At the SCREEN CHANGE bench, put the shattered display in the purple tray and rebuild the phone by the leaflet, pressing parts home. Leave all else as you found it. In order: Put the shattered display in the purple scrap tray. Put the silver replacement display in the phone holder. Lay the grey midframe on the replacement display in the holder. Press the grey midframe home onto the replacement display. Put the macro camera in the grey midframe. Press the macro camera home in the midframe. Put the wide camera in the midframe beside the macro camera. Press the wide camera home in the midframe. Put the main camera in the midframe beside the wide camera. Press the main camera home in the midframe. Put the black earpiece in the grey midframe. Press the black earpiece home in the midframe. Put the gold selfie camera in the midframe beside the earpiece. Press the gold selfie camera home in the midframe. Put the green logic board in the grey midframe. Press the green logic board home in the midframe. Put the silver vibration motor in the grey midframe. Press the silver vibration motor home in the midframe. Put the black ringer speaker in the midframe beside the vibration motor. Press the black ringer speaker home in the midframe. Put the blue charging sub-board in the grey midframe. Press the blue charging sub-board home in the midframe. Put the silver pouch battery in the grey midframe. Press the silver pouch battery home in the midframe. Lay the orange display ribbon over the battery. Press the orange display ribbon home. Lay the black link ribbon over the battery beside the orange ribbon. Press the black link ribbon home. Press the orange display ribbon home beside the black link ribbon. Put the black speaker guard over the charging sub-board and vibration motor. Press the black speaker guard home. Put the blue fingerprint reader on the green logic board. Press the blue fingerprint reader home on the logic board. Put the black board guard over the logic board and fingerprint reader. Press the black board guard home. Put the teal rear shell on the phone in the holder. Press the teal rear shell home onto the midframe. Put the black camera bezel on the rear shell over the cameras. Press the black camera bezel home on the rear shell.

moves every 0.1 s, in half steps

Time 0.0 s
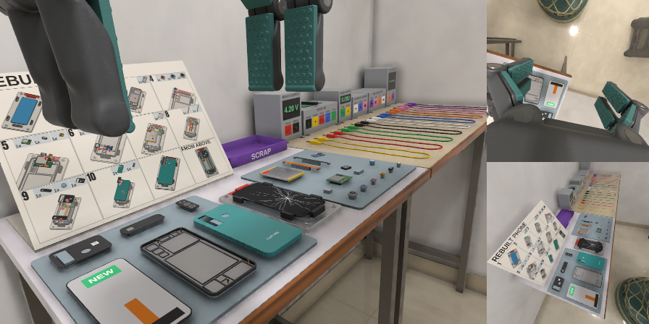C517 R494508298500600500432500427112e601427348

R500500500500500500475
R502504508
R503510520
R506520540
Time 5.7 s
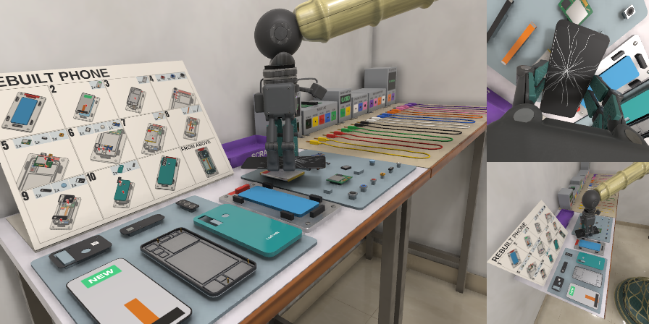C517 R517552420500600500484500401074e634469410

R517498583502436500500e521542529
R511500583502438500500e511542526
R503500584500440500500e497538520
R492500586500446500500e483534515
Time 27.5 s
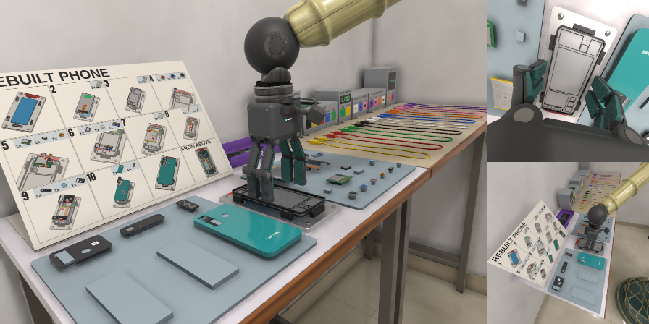C517 R511557395500600501430500429080e622454397

R500498500500500500460
R500500500500500500460
R500500500500500500460
R500500500500500500460
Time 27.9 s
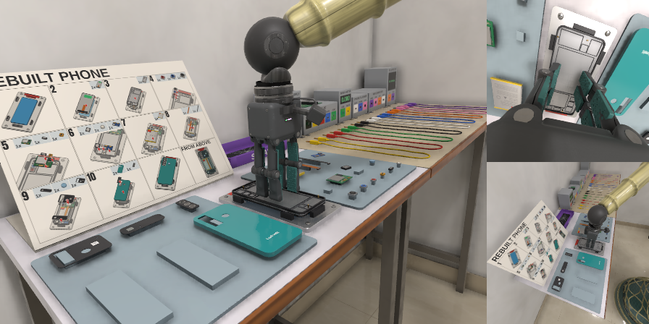C517 R511557395500600500430500429033e622454397

R500498500500500500463
hold
hold
hold
R500502498
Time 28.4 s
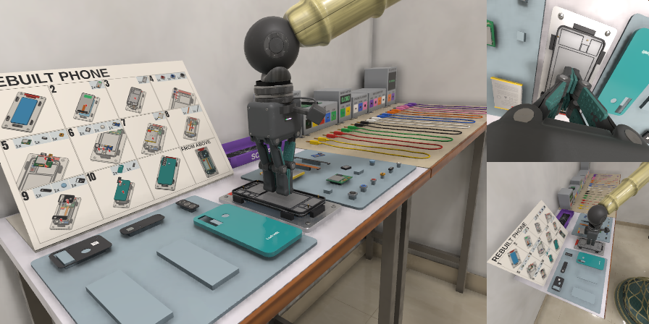C517 R511557395500600500430500429000e623454397

R500508498
R500514500
R498516500
R500516500
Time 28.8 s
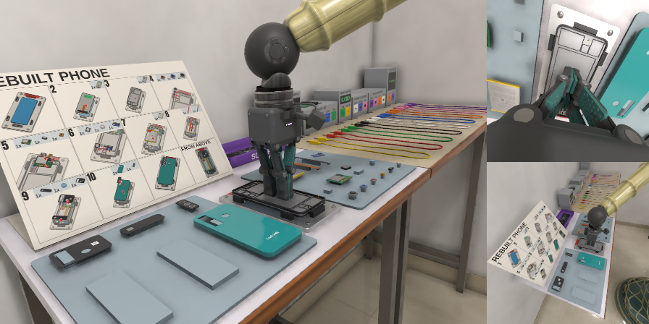C517 R511559395500600500430500429000e622455397

R500518498
R500526500
R500532500
R500536500
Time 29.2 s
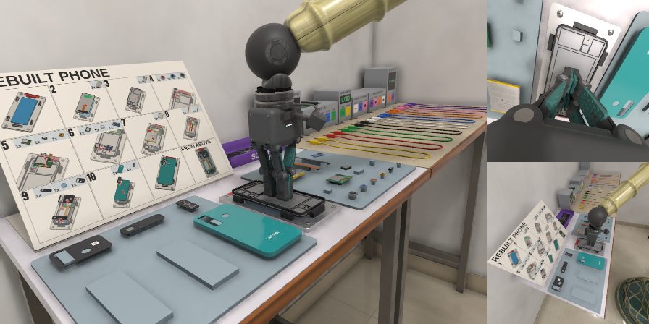C517 R511559395499600501430500429000e621454397

hold
hold
hold
R500522498
R502508500e504506504
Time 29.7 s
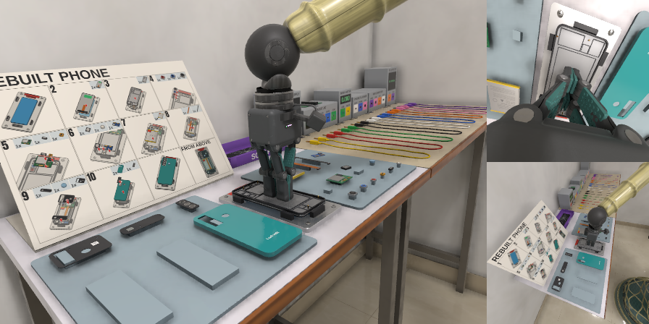C517 R511560395500600501430500429000e621454397

R514484505e522500505
R534462511
R563460523502500502500
R587480532504500502515e596496510
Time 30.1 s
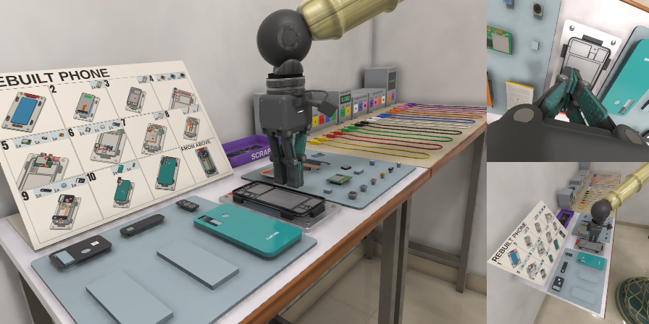C517 R518554398499600501430500429000e631453397

R595494538502500502500
R594498540502500502500
R595498536504500502500e604512506
R593498532504500502500e602520506
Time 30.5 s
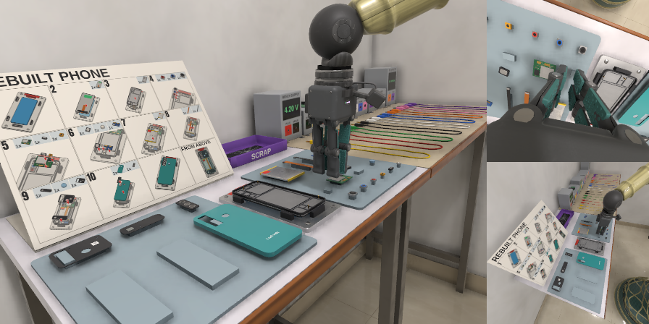C517 R539553407497600503430500429015e654455400

R581502531e590522506
R565508527502500500500e570520503
R543514518e544516502
R526518509e522512503
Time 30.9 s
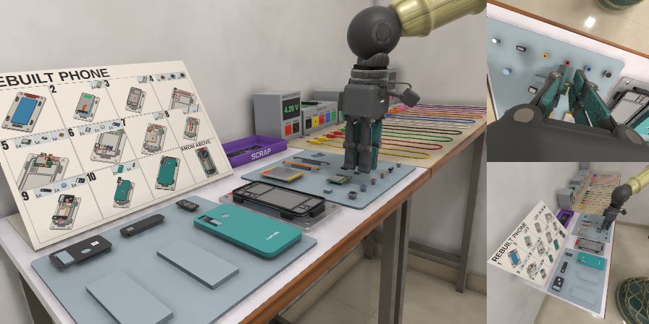C517 R554555413495600505430500429015e671460401

R510516504
R502512500
R498508498
hold
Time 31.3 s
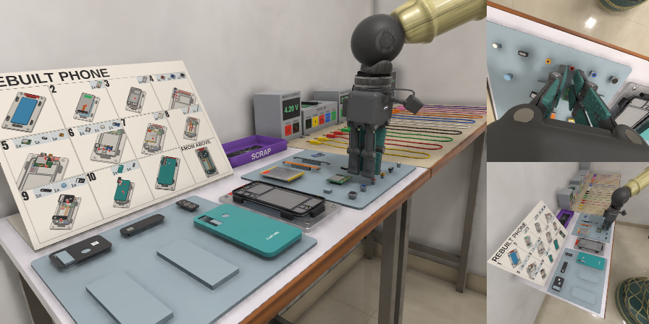C517 R555558413496600505430500429015e671461402

hold
R500500500
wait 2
R500504498
R500508498
